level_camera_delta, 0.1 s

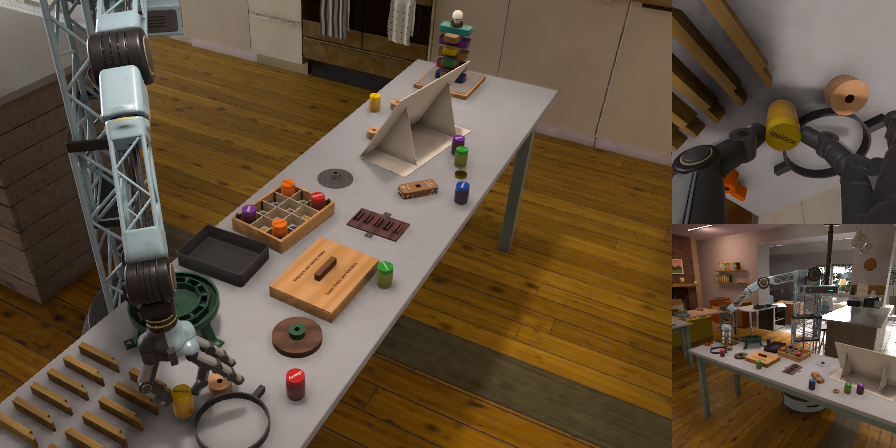R -309 1123 945, 10 99 -11, 91 -5 40, 36, tips 0 -32 176, 30 115 165, 0 28 178, -30 116 164. Base. Camera 1194, 1 59 81, 100 -1 0

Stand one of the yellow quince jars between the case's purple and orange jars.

R500457501500500500485t500508498i500492505m500490497r500492506 B500500500
